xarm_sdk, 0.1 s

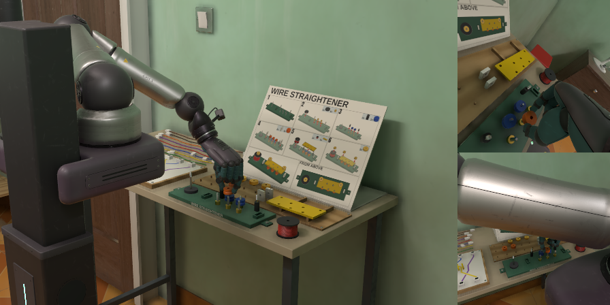R 425 4 64, 0 0 -100, 20 -98 0, 12, tips 15 27 124, 15 64 126, 6 44 64, -10 42 58, -22 40 53. Base. Camera -634 -1068 632, 67 68 -30, 71 -70 0
arm.set_servo_cartesian([425.1, 3.8, 64.1, -180.0, -0.2, 11.7])
arm.set_gripper_position(103)
arm.move_thumb(14.9, 27.4, 124.2)
arm.move_index(15.3, 63.9, 125.6)
arm.move_middle(6.3, 44.1, 64.4)
arm.move_ring(-10.3, 41.6, 57.9)
arm.move_little(-21.6, 40.4, 52.8)
base.move(0.0, 0.0, 0.0)

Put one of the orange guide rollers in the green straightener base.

arm.set_servo_cartesian([421.5, 1.5, 62.9, -180.3, 0.3, 10.3])
arm.set_gripper_position(0)
arm.move_thumb(15.3, 35.1, 122.3)
arm.move_index(16.3, 55.8, 123.6)
arm.move_middle(6.3, 44.1, 64.3)
arm.move_ring(-10.6, 41.9, 57.7)
arm.move_little(-21.1, 40.4, 52.7)
base.move(0.1, 0.0, 0.0)
